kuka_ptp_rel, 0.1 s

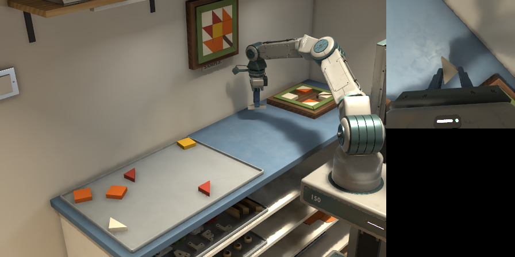R joints -45 -66 -127 59 -49 75 134, -198 -616 79, 0 1 -100, -70 -71 0, 38. Torso joints 444. Base. Camera 1296 618 918, -60 -66 -44, -72 69 -5

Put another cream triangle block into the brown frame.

PTP_REL {A1 -0.04, A2 0.00, A3 -0.01, A4 0.01, A5 -0.02, A6 0.00, A7 0.05}
GRIP(33.8)
SET_base({forward -23.7, left -0.1, turn_left 0.31})
